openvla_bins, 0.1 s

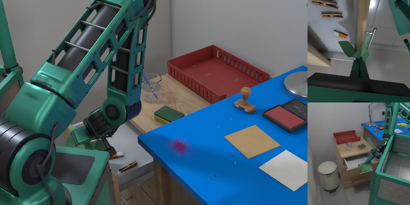R -235 127 1460, -33 27 91, -86 31 -41, 2. Camera 1013, -4 -84 -55

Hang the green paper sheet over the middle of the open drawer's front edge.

128 128 128 128 133 131 10
